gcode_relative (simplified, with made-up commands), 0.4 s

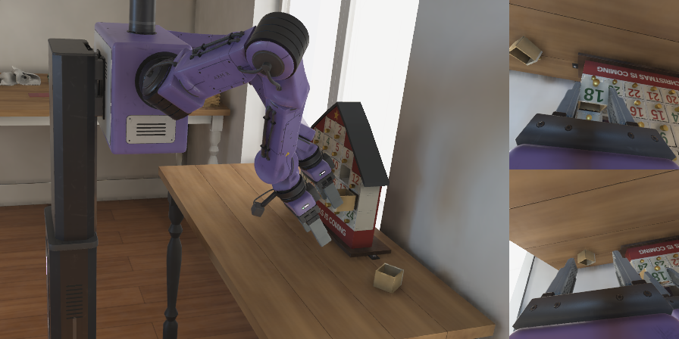R 407 -307 915, 57 1 -82, -1 100 1, 66. L 523 -150 930, 58 0 -82, -1 100 0, 49. Base. Camera -223 -1455 1505, 35 88 -33, 94 -34 9

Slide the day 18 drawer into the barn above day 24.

T2 G91 G1 X12.1 Y0.4 Z-0.1 A0.0 B0.0 C0.0 S39.3
